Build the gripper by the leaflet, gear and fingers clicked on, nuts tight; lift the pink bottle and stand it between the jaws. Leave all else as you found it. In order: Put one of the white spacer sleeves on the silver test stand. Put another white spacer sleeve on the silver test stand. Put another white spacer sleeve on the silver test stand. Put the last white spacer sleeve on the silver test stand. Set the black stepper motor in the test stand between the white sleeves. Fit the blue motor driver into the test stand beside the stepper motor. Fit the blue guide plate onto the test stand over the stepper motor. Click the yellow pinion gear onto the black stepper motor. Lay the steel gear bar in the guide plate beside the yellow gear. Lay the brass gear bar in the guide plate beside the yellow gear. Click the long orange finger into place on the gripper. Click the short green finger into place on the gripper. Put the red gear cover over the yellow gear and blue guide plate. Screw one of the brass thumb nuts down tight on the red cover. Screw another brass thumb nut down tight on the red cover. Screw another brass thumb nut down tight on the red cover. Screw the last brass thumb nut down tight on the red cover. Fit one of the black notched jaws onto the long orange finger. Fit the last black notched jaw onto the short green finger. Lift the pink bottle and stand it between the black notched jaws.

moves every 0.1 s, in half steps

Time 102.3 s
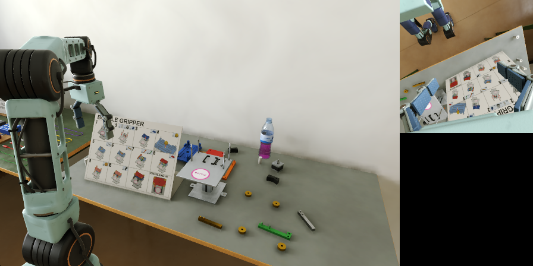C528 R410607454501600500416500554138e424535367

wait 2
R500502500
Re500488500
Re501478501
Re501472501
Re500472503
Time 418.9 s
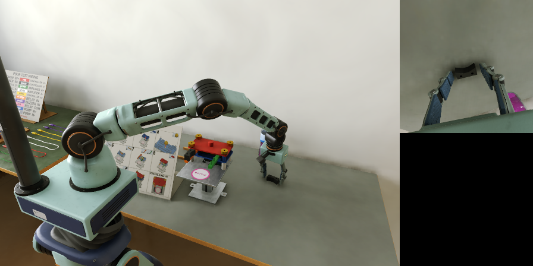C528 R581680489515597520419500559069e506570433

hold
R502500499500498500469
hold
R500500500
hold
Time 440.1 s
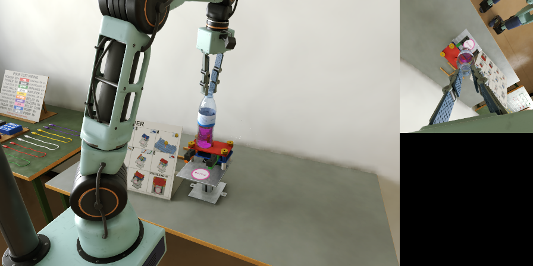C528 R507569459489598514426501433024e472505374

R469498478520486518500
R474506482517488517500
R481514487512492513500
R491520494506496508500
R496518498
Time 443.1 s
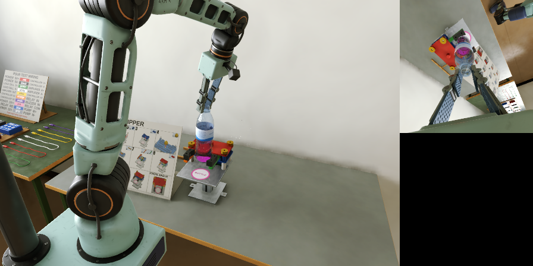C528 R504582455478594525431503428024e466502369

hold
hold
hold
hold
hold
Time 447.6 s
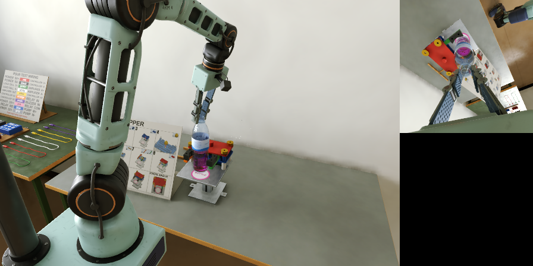C528 R500593457480596521431502428024e468503370

R500508500
R500508500
R500510500
R500510500
R499508498
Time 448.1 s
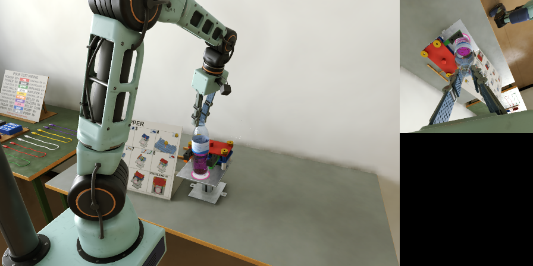C528 R500596457480596521431502428024e469503371

R499508498
R500508500
R500508500
R500508500
R500508500
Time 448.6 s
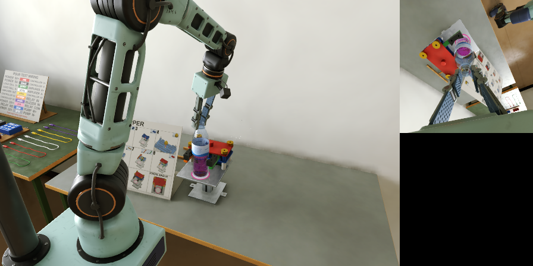C528 R500598457480596521431502427024e470504371

R500510500
R500498500
R500498497
hold
hold
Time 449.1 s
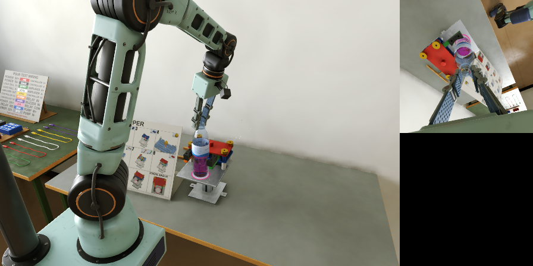C528 R500598457480596521431502427024e470504371

hold
hold
R500500500
R500502497
hold
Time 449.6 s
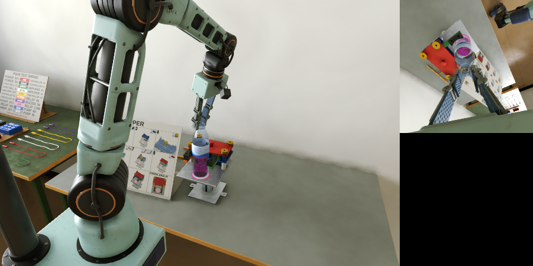C528 R500598457480596521431502427025e470504371

R500504497499500498525
hold
hold
hold
hold
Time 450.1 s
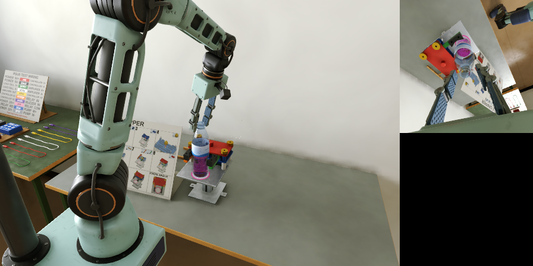C528 R500599456481596521431502427050e470503371

hold
R500496500500500500530
R500482500
R500466500
R502446499
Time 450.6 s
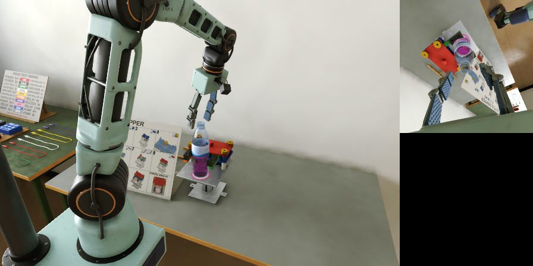C528 R500595456481596521431502428068e468503370

R506430498
R515428489
R526432478
R539442469500500503500
R545450467
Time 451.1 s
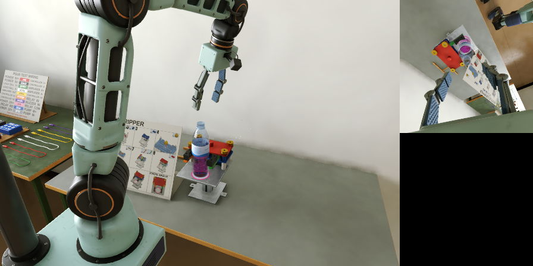C528 R507576451481596521431502428080e464502369

R541466471
R531478475
R517490486
hold
hold
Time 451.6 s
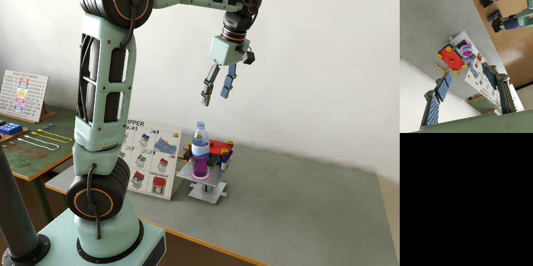C528 R512571447480596521431501428080e466502368

hold
hold
hold
R500500503
hold
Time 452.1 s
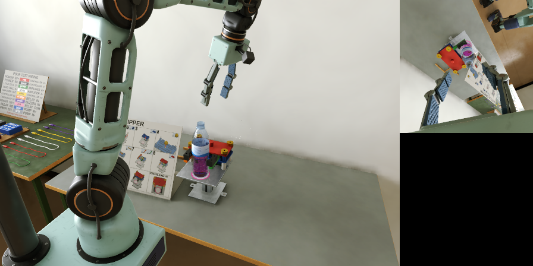C528 R512571447480596521431501428080e466502368

hold
hold
hold
hold
hold
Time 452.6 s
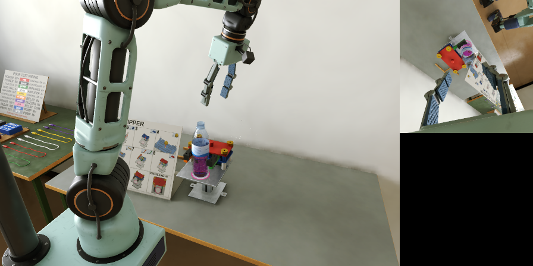C528 R512571447480596521431501428080e466502368

hold
hold
hold
hold
hold
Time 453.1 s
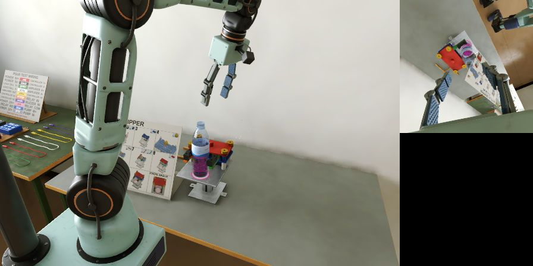C528 R512571447480596521431501428080e466502368

hold
hold
hold
hold
hold
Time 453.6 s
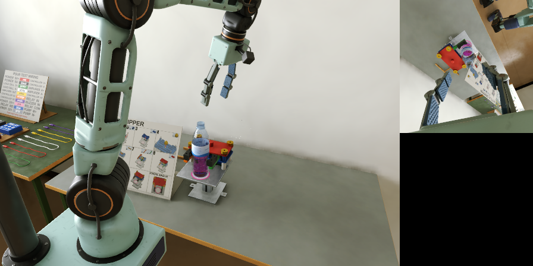C528 R512571447480596521431501428080e466502368

done
